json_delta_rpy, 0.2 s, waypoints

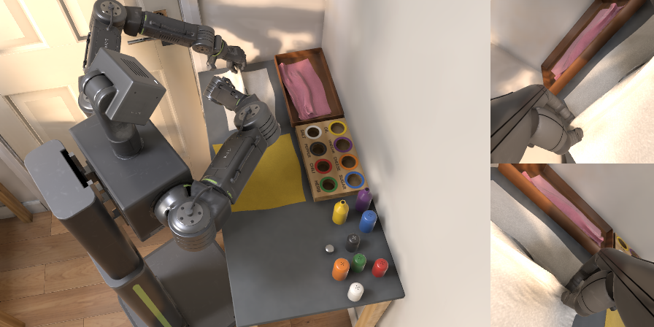R 482 151 13, 1 1 -100, 88 -47 0, 0, tips 13 34 103, 14 47 104, 6 37 53, -9 36 47, -18 35 43. L 551 324 37, 4 9 -100, -91 42 0, 0, tips 13 -34 102, 14 -46 103, 6 -38 52, -8 -36 47, -18 -35 42. Base. Camera -51 -666 1311, 27 45 -85, 80 -59 -6

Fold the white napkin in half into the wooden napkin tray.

{"right": {"position": {"x": -1.0, "y": -0.5, "z": 16.0}, "rotation": {"roll": 1.6, "pitch": -1.0, "yaw": 1.0}, "thumb": {"thumb_x": 1.4, "thumb_y": 9.4, "thumb_z": -3.2}, "index": {"index_x": 2.0, "index_y": -10.0, "index_z": -4.0}, "middle": {"middle_x": 0.0, "middle_y": -0.4, "middle_z": 0.5}, "ring": {"ring_x": -0.1, "ring_y": 0.2, "ring_z": -0.1}, "little": {"little_x": 0.3, "little_y": 0.0, "little_z": -0.1}}, "left": {"position": {"x": 1.4, "y": -0.8, "z": 11.9}, "rotation": {"roll": 0.9, "pitch": -1.2, "yaw": 0.0}, "thumb": {"thumb_x": 0.2, "thumb_y": -6.9, "thumb_z": -2.2}, "index": {"index_x": 1.1, "index_y": 7.3, "index_z": -2.8}, "middle": {"middle_x": 0.0, "middle_y": -0.1, "middle_z": 0.0}, "ring": {"ring_x": -0.2, "ring_y": 0.0, "ring_z": 0.2}, "little": {"little_x": 0.6, "little_y": 0.7, "little_z": 0.5}}, "base": {"forward": -0.1, "left": 0.0, "turn_left": 0.0}}
